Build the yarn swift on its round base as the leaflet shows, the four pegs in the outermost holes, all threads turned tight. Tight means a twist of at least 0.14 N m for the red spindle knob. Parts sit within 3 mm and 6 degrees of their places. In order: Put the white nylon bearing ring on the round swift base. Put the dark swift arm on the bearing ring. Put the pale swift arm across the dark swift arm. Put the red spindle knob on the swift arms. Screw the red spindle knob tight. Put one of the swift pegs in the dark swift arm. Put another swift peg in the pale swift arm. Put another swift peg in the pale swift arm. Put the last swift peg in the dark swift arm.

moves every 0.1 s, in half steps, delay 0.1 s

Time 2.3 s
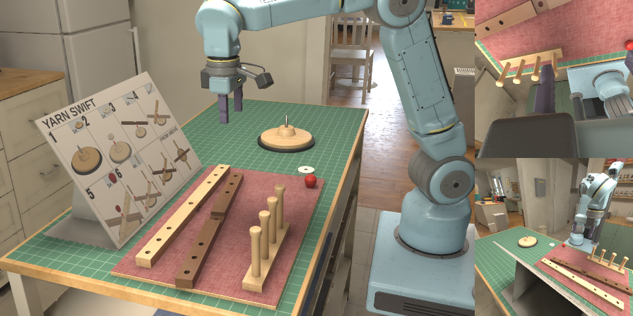C524 R497586476500600500534500594072e577529484

hold
B500496500
B500484500
B500469500
B500456499
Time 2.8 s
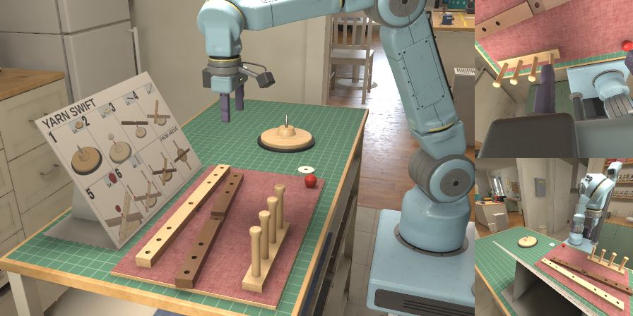C524 R498586479500600500534500594072e578529487

B500448499
B500445500
B500448500
B500455499
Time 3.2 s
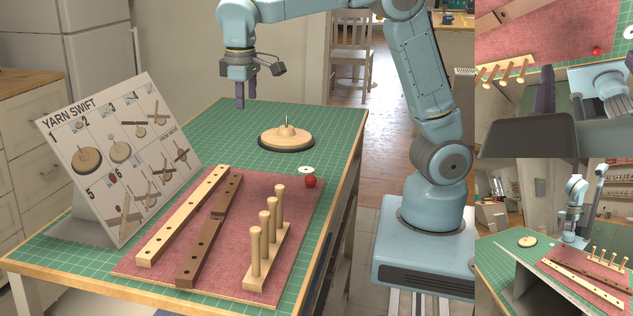C524 R506585502500600500534500594072e586529507

B500465499
B500479500
hold
hold
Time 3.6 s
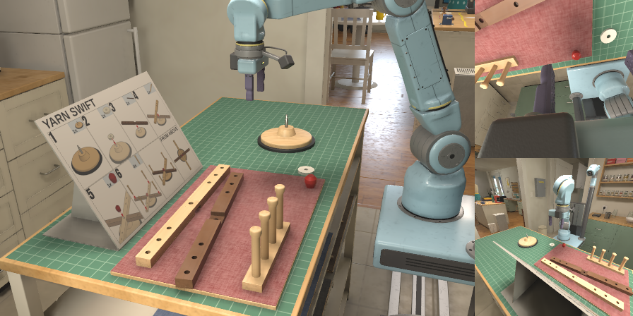C524 R511585514500600500534500594072e591529522

hold
hold
hold
hold
R515512506500494500486
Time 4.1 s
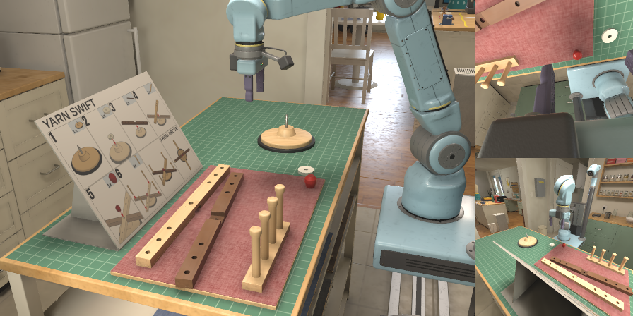C524 R510586513500600500534500594072e591529522

R531528514500486500500
R547546523500478500500
R558560527500472500500
R566570528500470500500
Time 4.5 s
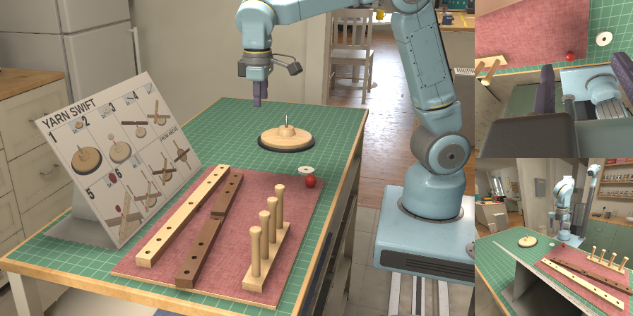C524 R517592516500600500525500597058e596527523

R568574529500470500500
R566578530502470501500
R564576529502470501500
R564578529500470500500
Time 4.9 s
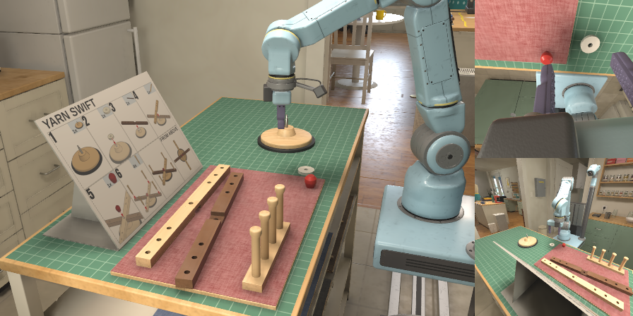C524 R531608522500600500502500600058e605524525

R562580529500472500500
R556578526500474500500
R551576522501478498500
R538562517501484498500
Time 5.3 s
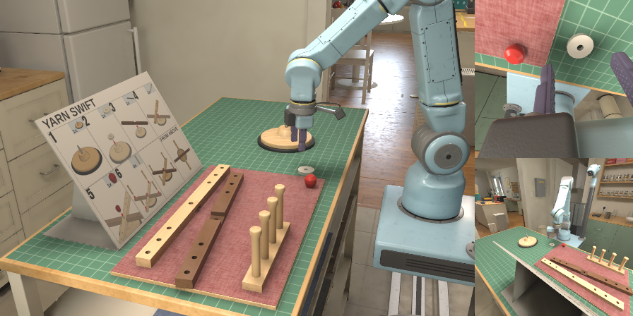C524 R543623528500600500483500598058e608523527

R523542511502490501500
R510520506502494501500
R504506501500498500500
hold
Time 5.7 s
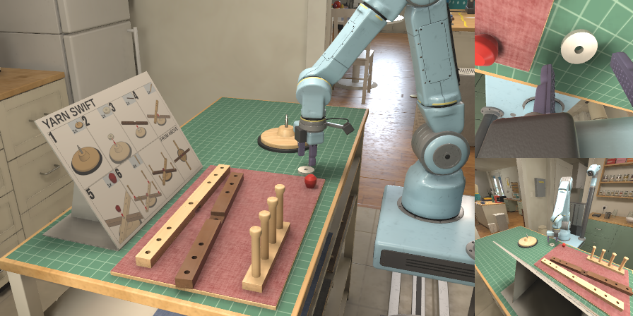C524 R551635531500600500471500596058e605524528

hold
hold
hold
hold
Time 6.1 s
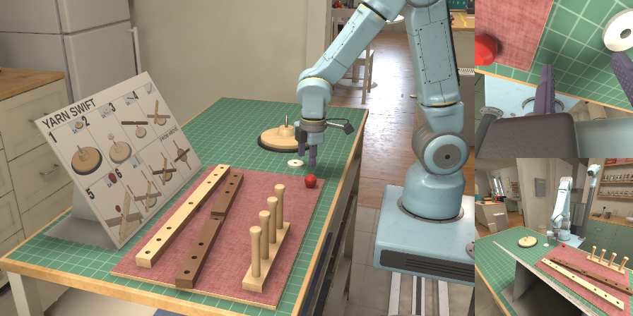C524 R551635531500600500471500596058e605524528

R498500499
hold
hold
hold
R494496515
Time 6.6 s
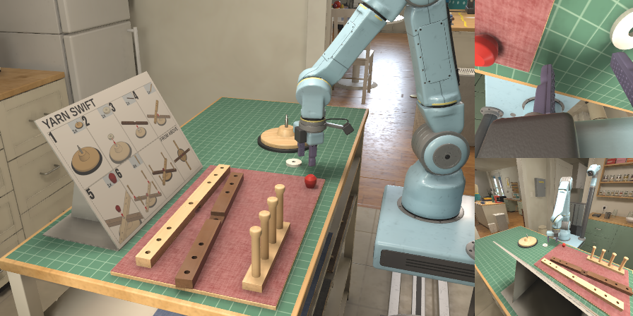C524 R551635531500600500471500596058e605524528

R485494533
R476498549
R471502557
R476508551
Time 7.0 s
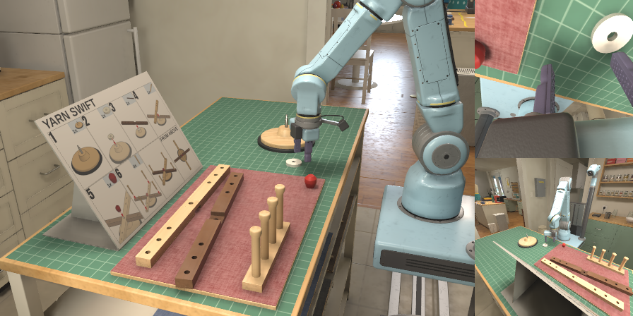C524 R548635537500600500471500596058e603524529

R484510535
R493506517
R498502506
hold
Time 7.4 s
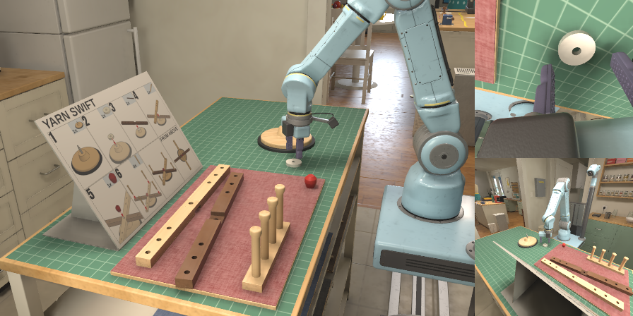C524 R544636545500600500471500596058e598526532

hold
R500514500
R500528500
R499532502
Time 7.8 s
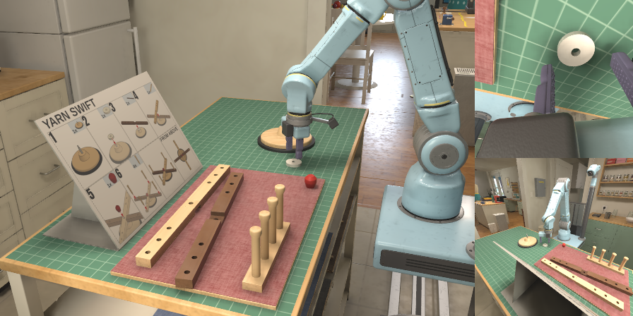C524 R544637545500600500471500596058e597526533

R499528502
R499520504
R497512507
hold
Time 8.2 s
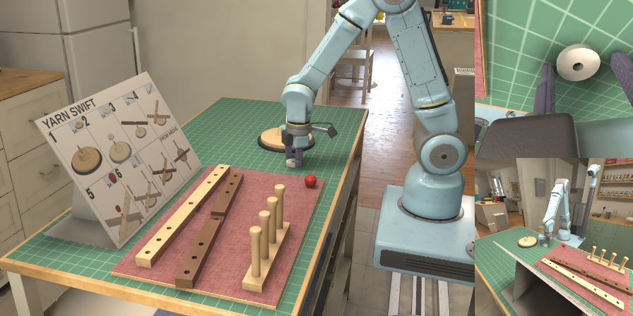C524 R544643546500600500471500596058e592528534

R499502502
R500500500500500500460
R500500500500500500460
R500500500500500500460
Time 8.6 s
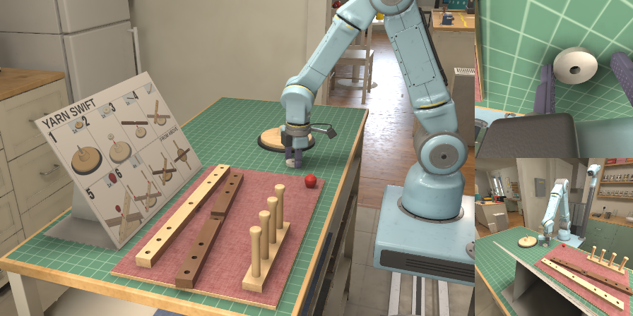C524 R543644546500600500471500596058e591529534

R500500500500500500460
R500500500500500500490
R500500500500500500490
R500500500500500500490
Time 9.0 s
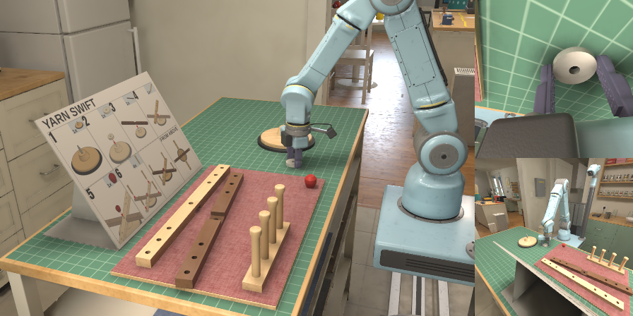C524 R543644546500600500471500596043e592529534

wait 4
R500480500
R500460500
R502454501
R500460500
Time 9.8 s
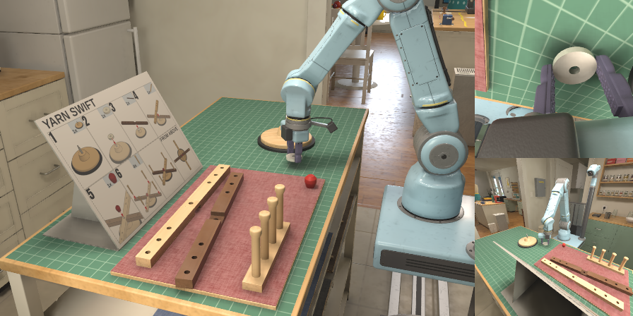C524 R543638546500600500471500596043e595527534

R500476500
hold
hold
hold
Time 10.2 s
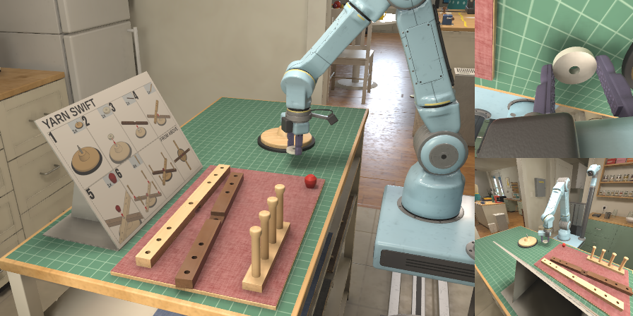C524 R543634546500600500471500596043e599526533

R499488513
R498472527
R497456546
R497446561
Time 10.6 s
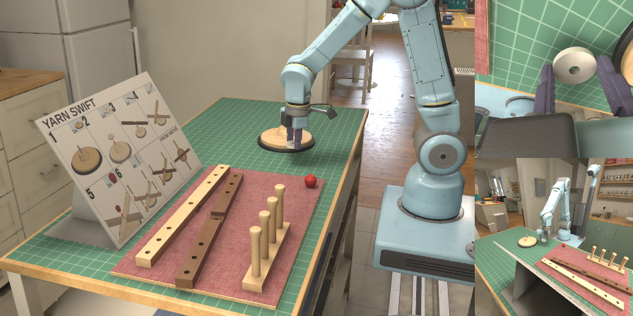C524 R543630550500600500471500596043e601525533

R497442574
R496446580502500501500
R495462588
R497476595
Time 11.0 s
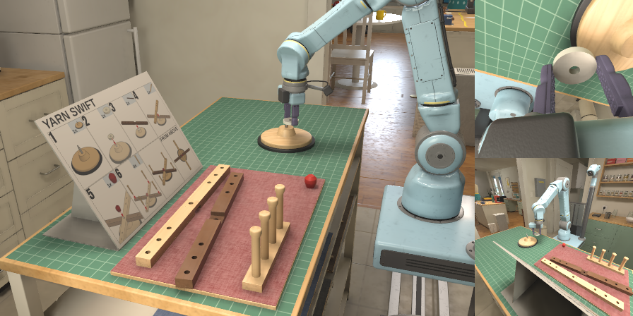C524 R542618567500600500471499596043e605524536

R496492593
R495500584
R496506565
R498508544
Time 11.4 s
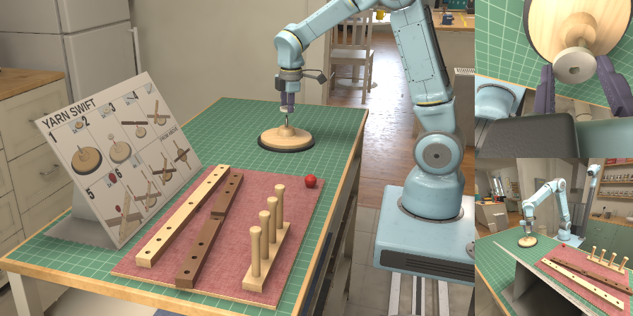C524 R542617586500600500471500596043e600527543

R500504522
hold
hold
hold
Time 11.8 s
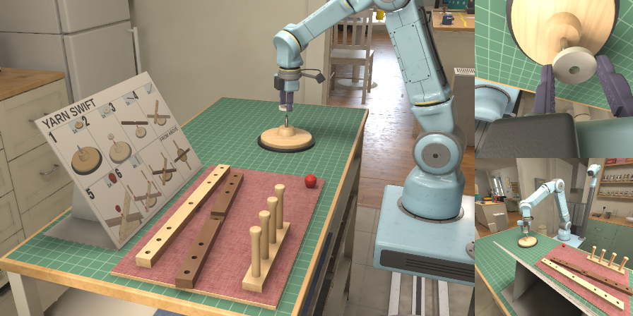C524 R542617590500600501471499596043e598528545

R502510494
R503520488
R501522492
R501522496
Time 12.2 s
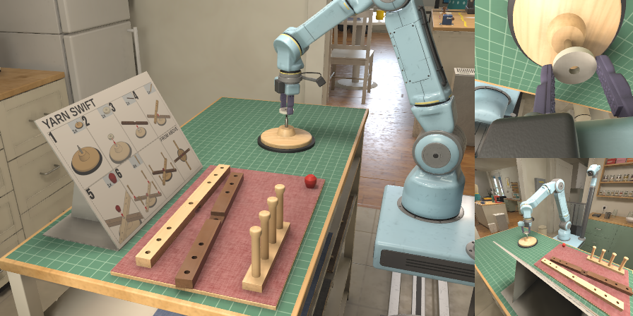C524 R542620589500600501471499596043e598528545

R501522498
R500522500
R500524500
R500526500
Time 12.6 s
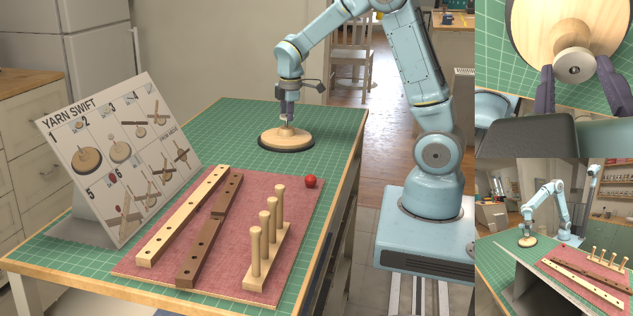C524 R542625588500600501471499596043e596529546

R498524499
R500522500
R500520500
R500514500
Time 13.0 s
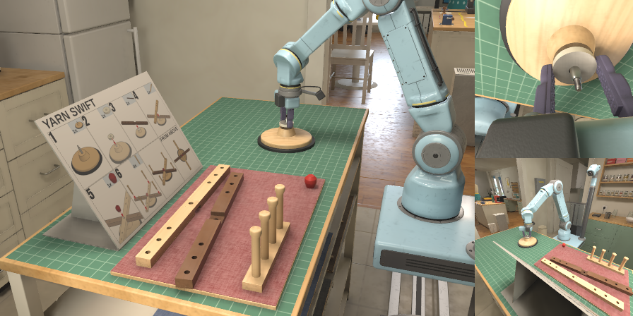C524 R542630588500600501471499596043e593530548

R500506500
hold
hold
R500500500500500500512
hold
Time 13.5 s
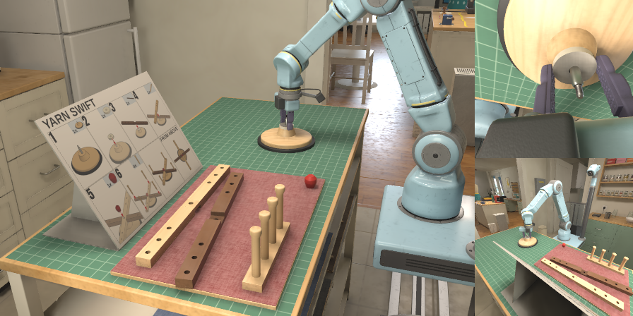C524 R542632588500600501471499596043e592531548

hold
hold
hold
hold
R501488496
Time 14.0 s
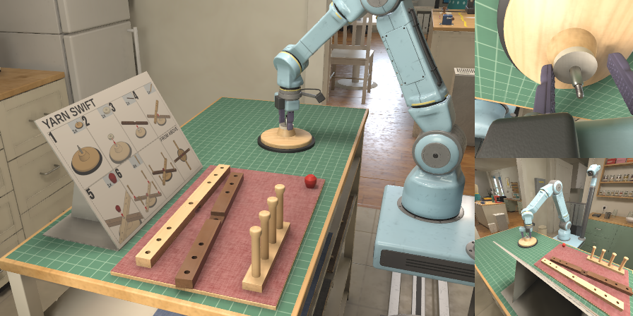C524 R542632588500600501471499596055e592531548

R501470492
R503446493
R498432493500498500492
R489432472500494500500
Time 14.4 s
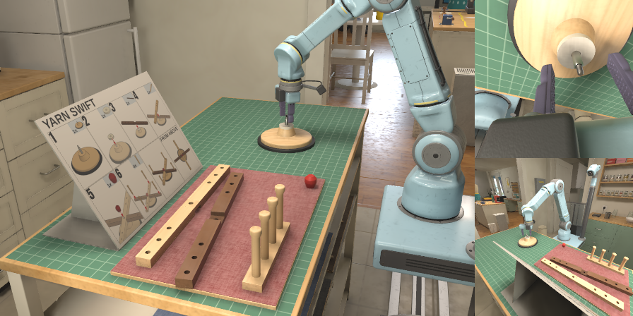C524 R542623587499600501471499596055e596529546

R477444444500486500500
R470468419500480500500
R464490406498476499500
R462502401499474497500
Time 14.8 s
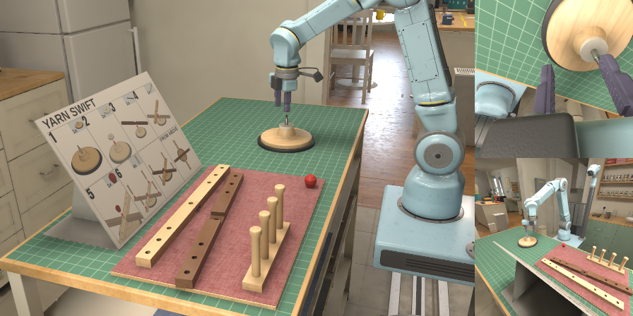C524 R537613574499600501460499592047e601526540

R461506398500474500500
R462508401500474500500
R462508399500474500500
R462510401500474500500
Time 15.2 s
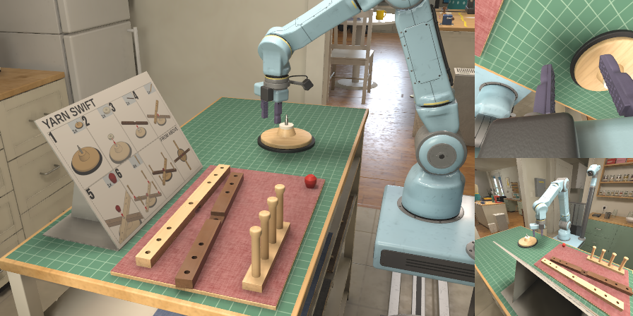C524 R528614552500600501443499582047e599526535

R462512401498476499500
R462514401498476499500
R462514401499474502500
R462512399499474502500e463514468
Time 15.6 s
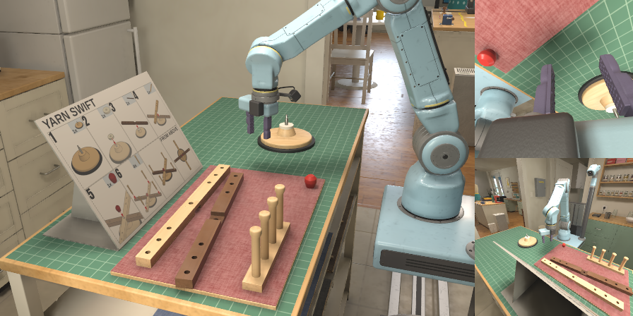C524 R520617530500600500428500569047e592528531

R462514399500474500500
R462514401500476500500
R463514404500476500500
R463516404500474500500
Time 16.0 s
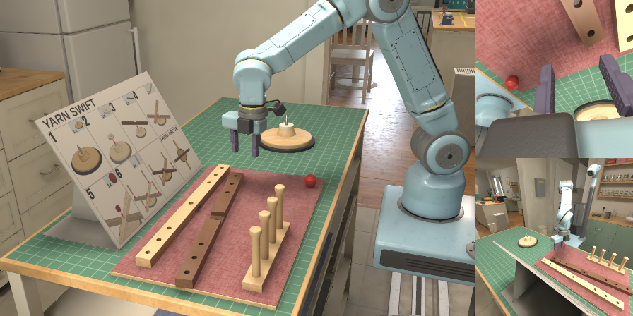C524 R512620511500600500417500556047e583532524

R462518401498474499500
R464520402498476499500
R465524404499476502500
R467528410499478502500
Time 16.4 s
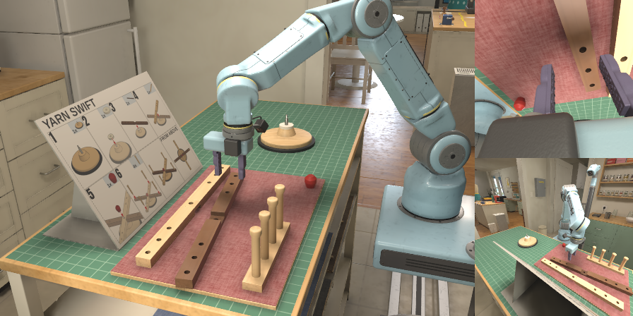C524 R503624487500600500407500537047e572539516

R468532417500478500500
R475528438500484500500
R484520459500490500500
R493508480
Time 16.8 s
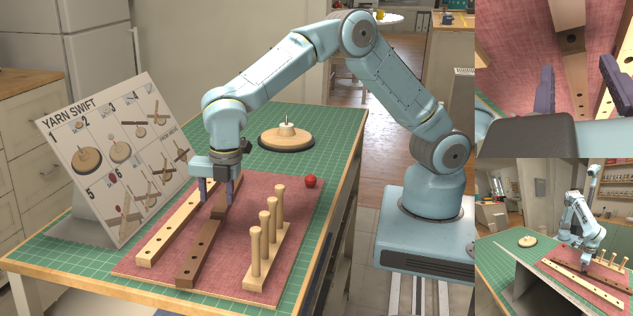C524 R496630471500600501403500523047e563548507

R498502493
hold
hold
R499514502499498502500
R499526504
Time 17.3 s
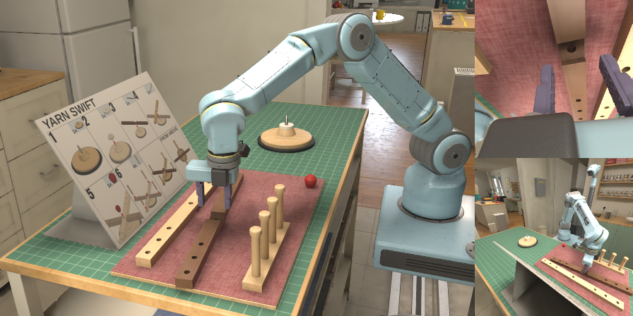C524 R496631469500600500402500522047e561550506

R497530503
R497528501
R498528499
R497526501
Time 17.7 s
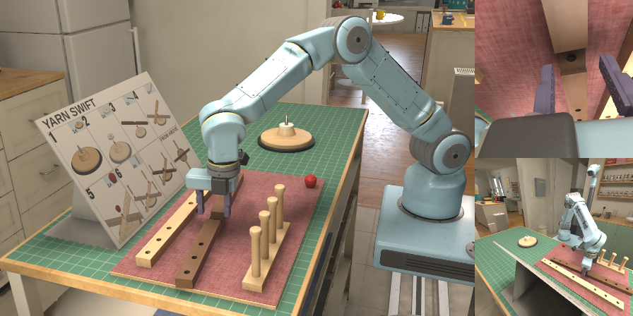C524 R495637470500600500402500521047e560552506

R496518500
R493510502
hold
R499502502
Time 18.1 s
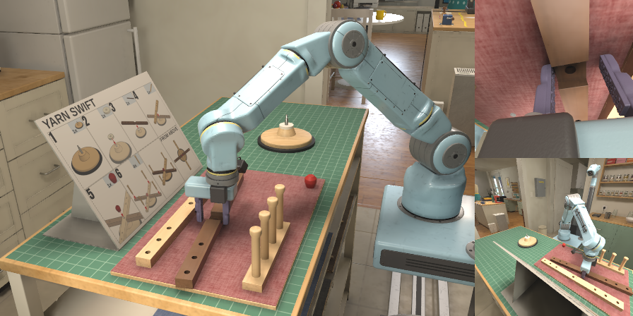C524 R494641470500600500402500521047e558554505

R500502500500500500460
R500500500500500500460
R500500500500500500460
R500500500500500500464
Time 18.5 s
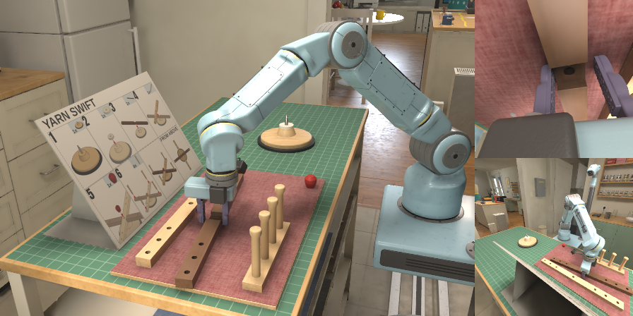C524 R494641470500600500402499521041e558554506

hold
hold
hold
hold
R500486500
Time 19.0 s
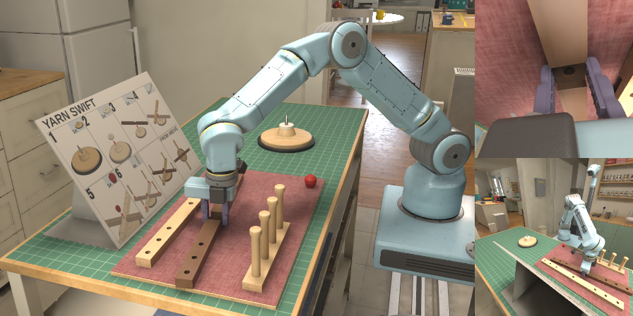C524 R494641470499600500402499521032e558554506

R500472500
R500456500
R500448500
R500454500
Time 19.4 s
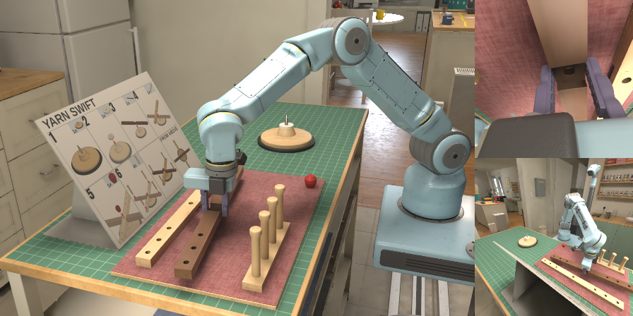C524 R494634470500600500402499521032e559552506

R500468500
R500484500
R500494500
hold
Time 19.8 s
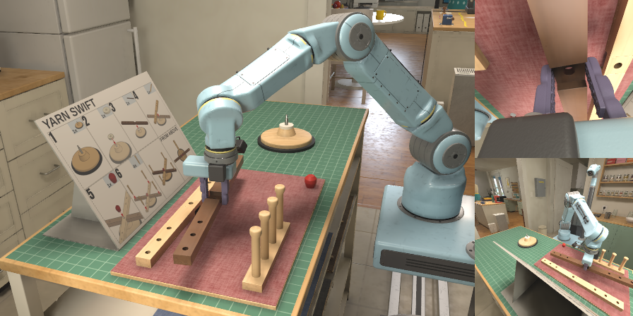C524 R494629470500600500402500521032e561550507

hold
R506494517500498500500
R515488538500496500500
R524482563500494500500
R531480579500492500500
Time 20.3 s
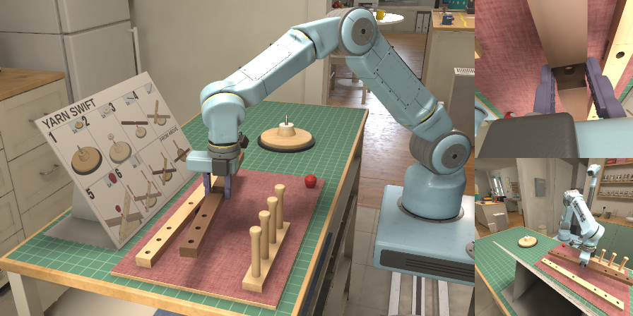C524 R496628474500600500402500520032e563547509

R535478591500490500500
R538478599500490500500
R538480599500490500500
R539482597500490500500
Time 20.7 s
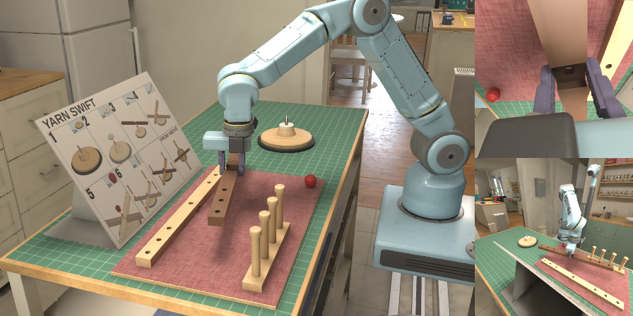C524 R504623496499600500401499511032e572539520

R539484597501490498500
R538486599501490498500
R536488598502490501500
R536488598502490501500
